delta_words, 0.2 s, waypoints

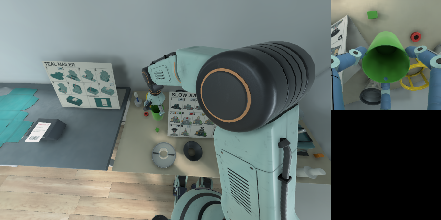R -48 549 358, 0 100 0, -51 0 86, 72, tips 0 -44 146, 38 22 146, -39 22 146. Base. Camera 1462, 0 85 53, 100 0 0

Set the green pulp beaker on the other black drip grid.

R up 53 away 1 tipaway 0 close 15t500510498i487492497m513493497 B500500500
